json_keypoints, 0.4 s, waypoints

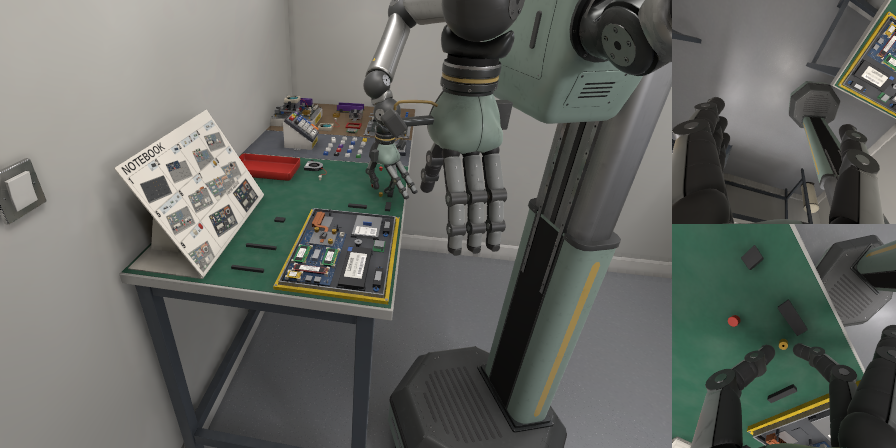R 278 -344 35, 0 0 -100, -64 77 0, 20, tips 0 -20 145, 23 103 129, 0 18 147, -23 102 129. L 396 361 359, 0 0 -100, 1 -100 0, 126, tips 0 76 145, 23 -74 147, 0 -74 147, -23 -74 147. Base. Camera 615 798 620, -14 -84 -52, -99 17 0
{"right": {"points": [277.4, -344.0, 155.1, 290.7, -359.8, 35.2, 265.1, -328.6, 35.0], "thumb": [0.0, -19.8, 145.2], "index": [23.0, 102.6, 129.1], "middle": [0.0, 18.3, 146.5], "ring": [-23.0, 102.3, 129.4]}, "left": {"points": [396.4, 360.2, 479.5, 397.0, 287.6, 359.2, 395.8, 433.7, 359.8], "thumb": [0.0, 75.7, 144.9], "index": [23.0, -74.0, 146.6], "middle": [0.0, -74.0, 146.6], "ring": [-23.0, -74.0, 146.6]}, "base": [0.0, 0.0, 0.000]}

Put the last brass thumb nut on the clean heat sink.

{"right": {"points": [279.0, -342.7, 155.2, 292.5, -358.5, 35.3, 266.7, -327.2, 35.1], "thumb": [0.0, -20.0, 145.2], "index": [23.0, 103.0, 129.3], "ring": [-23.0, 102.4, 129.3]}, "left": {"points": [396.3, 360.0, 479.5, 396.9, 287.6, 359.1, 395.7, 433.7, 359.8]}, "base": [0.0, -0.1, 0.000]}
